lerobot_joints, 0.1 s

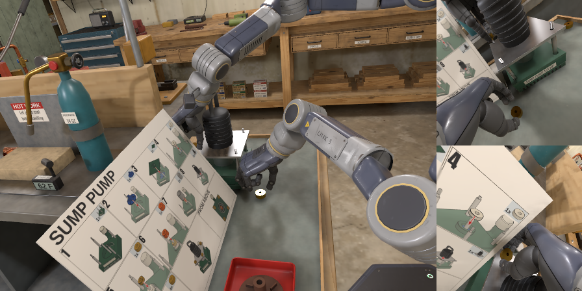R joints 8 89 -108 55 68 -65 68, 656 -73 147, -12 -6 -99, 97 -22 -10, 19, tips 17 29 124, 24 63 126, 7 63 125, -10 43 56, -22 42 51. L joints 25 47 -91 92 15 -68 68, 487 -11 50, -1 -10 -99, -99 12 -1, 33, tips 15 -23 125, 23 -71 125, 6 -71 125, -10 -40 66, -21 -39 60. Torso joints 605. Base. Camera 441 638 546, 18 -85 -49, -98 -12 -15
{"right_j1.pos": 7.8, "right_j2.pos": 89.4, "right_j3.pos": -108.2, "right_j4.pos": 54.7, "right_j5.pos": 68.1, "right_j6.pos": -64.5, "right_j7.pos": 67.9, "right_grip.pos": 20, "right_thumb_x.pos": 16.7, "right_thumb_y.pos": 29.5, "right_thumb_z.pos": 124.3, "right_index_x.pos": 24.2, "right_index_y.pos": 63.5, "right_index_z.pos": 125.8, "right_middle_x.pos": 6.7, "right_middle_y.pos": 63.5, "right_middle_z.pos": 124.9, "right_ring_x.pos": -9.8, "right_ring_y.pos": 42.6, "right_ring_z.pos": 56.3, "right_little_x.pos": -21.7, "right_little_y.pos": 41.6, "right_little_z.pos": 51.4, "left_j1.pos": 24.9, "left_j2.pos": 46.6, "left_j3.pos": -90.9, "left_j4.pos": 91.7, "left_j5.pos": 15.0, "left_j6.pos": -68.3, "left_j7.pos": 68.0, "left_grip.pos": 35, "left_thumb_x.pos": 15.0, "left_thumb_y.pos": -22.6, "left_thumb_z.pos": 124.7, "left_index_x.pos": 23.5, "left_index_y.pos": -70.9, "left_index_z.pos": 125.4, "left_middle_x.pos": 6.2, "left_middle_y.pos": -71.4, "left_middle_z.pos": 125.0, "left_ring_x.pos": -9.8, "left_ring_y.pos": -40.1, "left_ring_z.pos": 66.3, "left_little_x.pos": -21.3, "left_little_y.pos": -39.1, "left_little_z.pos": 59.5, "t1.pos": 604.6, "forward.pos": 0.0, "left.pos": 0.0, "turn_left.pos": 0.0}

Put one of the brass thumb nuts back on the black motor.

{"right_j1.pos": 7.6, "right_j2.pos": 88.7, "right_j3.pos": -108.4, "right_j4.pos": 54.3, "right_j5.pos": 67.7, "right_j6.pos": -64.1, "right_j7.pos": 68.0, "right_grip.pos": 4, "right_thumb_x.pos": 16.7, "right_thumb_y.pos": 40.4, "right_thumb_z.pos": 121.3, "right_index_x.pos": 23.2, "right_index_y.pos": 56.5, "right_index_z.pos": 123.8, "right_middle_x.pos": 5.7, "right_middle_y.pos": 59.5, "right_middle_z.pos": 122.9, "right_ring_x.pos": -10.0, "right_ring_y.pos": 42.0, "right_ring_z.pos": 55.7, "right_little_x.pos": -21.3, "right_little_y.pos": 41.6, "right_little_z.pos": 51.4, "left_j1.pos": 25.0, "left_j2.pos": 46.6, "left_j3.pos": -90.9, "left_j4.pos": 91.7, "left_j5.pos": 15.0, "left_j6.pos": -68.3, "left_j7.pos": 68.0, "left_grip.pos": 35, "left_thumb_x.pos": 15.1, "left_thumb_y.pos": -22.5, "left_thumb_z.pos": 124.7, "left_index_x.pos": 24.2, "left_index_y.pos": -70.7, "left_index_z.pos": 125.3, "left_middle_x.pos": 6.1, "left_middle_y.pos": -71.4, "left_middle_z.pos": 125.0, "left_ring_x.pos": -9.9, "left_ring_y.pos": -40.4, "left_ring_z.pos": 66.7, "left_little_x.pos": -20.7, "left_little_y.pos": -39.1, "left_little_z.pos": 59.1, "t1.pos": 604.6, "forward.pos": 0.0, "left.pos": 0.1, "turn_left.pos": 0.0}
